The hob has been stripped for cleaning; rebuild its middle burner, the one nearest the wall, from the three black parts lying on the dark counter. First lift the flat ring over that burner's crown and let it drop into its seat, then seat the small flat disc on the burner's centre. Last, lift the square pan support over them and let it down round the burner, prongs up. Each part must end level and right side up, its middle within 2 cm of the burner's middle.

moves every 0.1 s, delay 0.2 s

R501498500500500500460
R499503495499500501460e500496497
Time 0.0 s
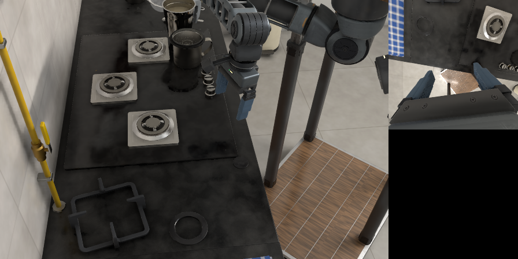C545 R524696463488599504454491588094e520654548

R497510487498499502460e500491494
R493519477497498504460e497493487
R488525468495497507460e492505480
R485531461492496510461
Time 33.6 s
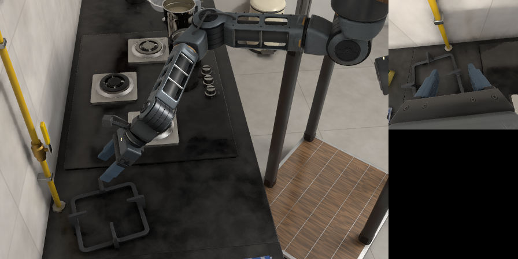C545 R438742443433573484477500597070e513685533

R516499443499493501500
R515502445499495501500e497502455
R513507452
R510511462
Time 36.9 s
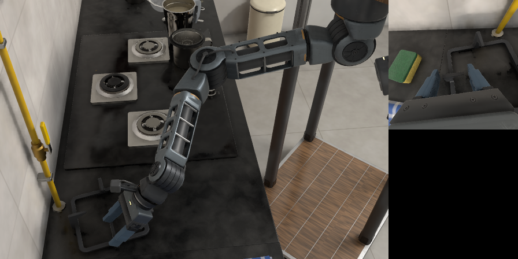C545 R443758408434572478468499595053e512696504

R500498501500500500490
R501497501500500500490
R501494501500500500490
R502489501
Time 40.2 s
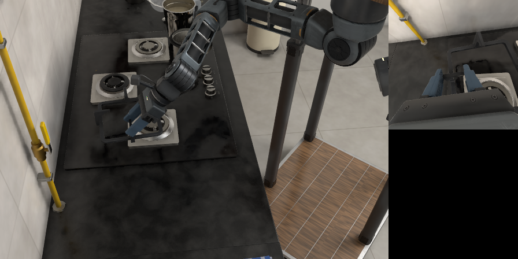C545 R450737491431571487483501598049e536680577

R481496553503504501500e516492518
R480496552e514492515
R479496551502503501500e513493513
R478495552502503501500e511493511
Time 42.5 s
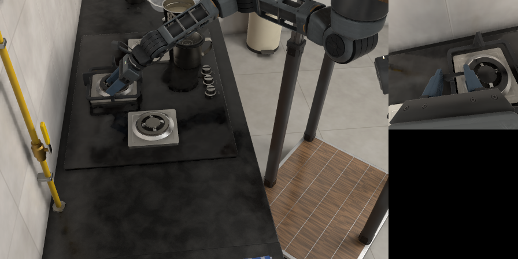C545 R429749547430571494492501600049e548683589

R501498501
R501500501503500500500
R502501502
R502501501
R502501502
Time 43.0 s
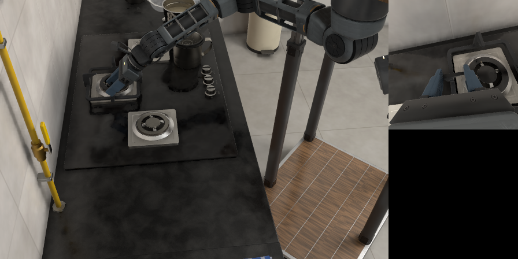C545 R429751547431572495492500600049e547684588

R501501502
R501502501
R501502501
R502502501
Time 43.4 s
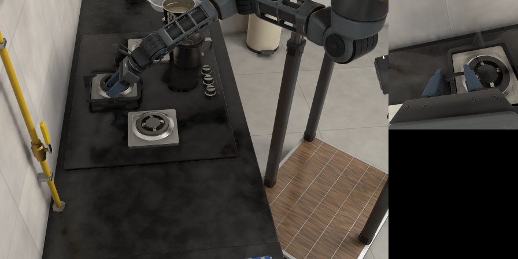C545 R429753548431572495492500600049e547685588

R502502501
R502502501
R501502501
R501501501
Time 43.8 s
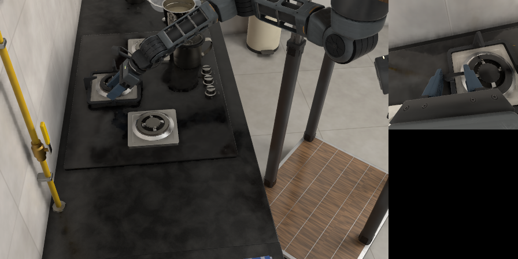C545 R429755548431572495492500600049e547687588

R502501500
R502502500
R502496500
hold
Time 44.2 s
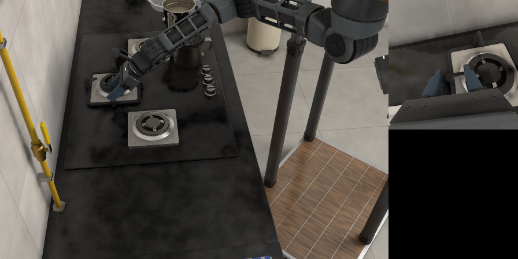C545 R429756548430572495492499600049e547688588

hold
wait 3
R501498500500500500512
hold
hold
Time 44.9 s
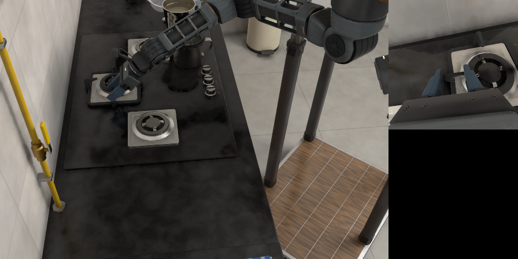C545 R429756548431572495492499600049e547688587

hold
hold
R502498501500500500500
hold
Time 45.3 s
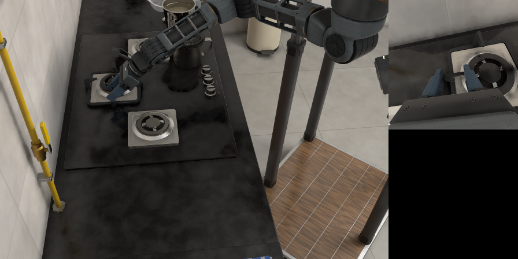C545 R429756548431572495492499600061e547688587

hold
hold
R502489500
R502478500500500500533
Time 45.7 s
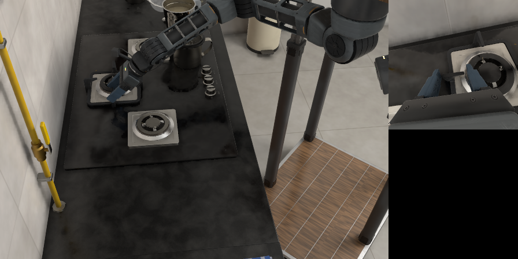C545 R429756548431572495492499600061e547688588

R505466500
R511461501
R521458502e515471514
R529460503e522470517
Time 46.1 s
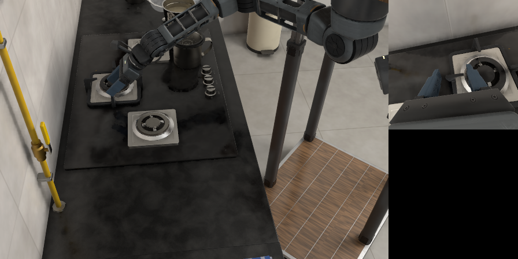C545 R430745548431572495492499600065e549681590

R531469504
R530478504
R523485503
R516490501
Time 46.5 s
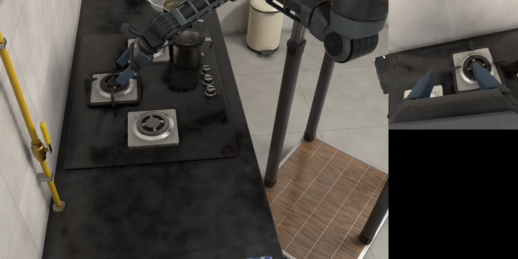C545 R442732549431572495493499600094e559671596

R509495501
hold
hold
R501498500
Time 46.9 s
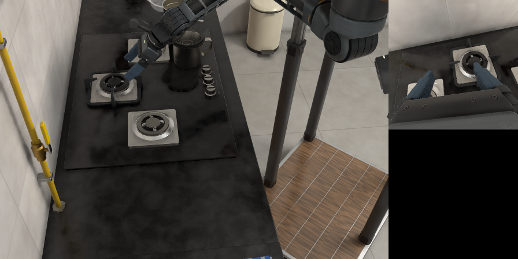C545 R446730549431572495492500600094e562670598

hold
hold
hold
hold
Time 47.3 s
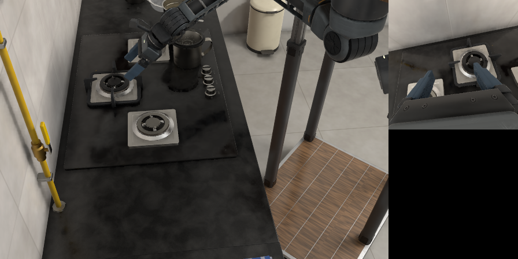C545 R446730549431572495492500600094e562670598

hold
hold
hold
hold
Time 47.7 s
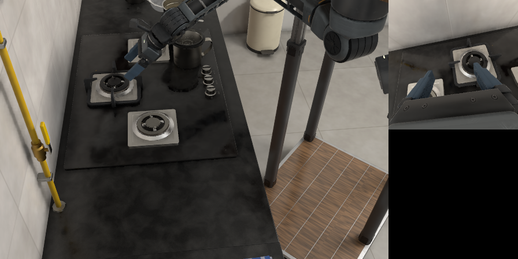C545 R446730549431572495492500600094e562670598

done
